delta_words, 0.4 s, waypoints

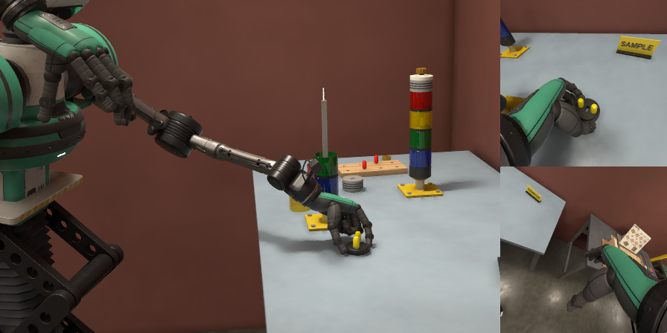R -223 154 851, 0 100 0, 97 0 -23, 96, tips 15 -12 123, 21 106 124, 4 106 125, -13 107 122, -28 104 102. L 199 565 1352, 25 84 -48, -88 0 -47, 35, tips 16 -12 124, 15 -80 125, 6 -44 66, -9 -40 58, -21 -40 53. Base. Camera 580, -1 27 96, 100 6 0

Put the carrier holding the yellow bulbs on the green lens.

R right 0 tipaway 0t500500500i500500500r500500500 L left 17 up 71 away 12 tipaway 0 close 14t500486498i501514498m500499497r500499498l500498498 B500499500
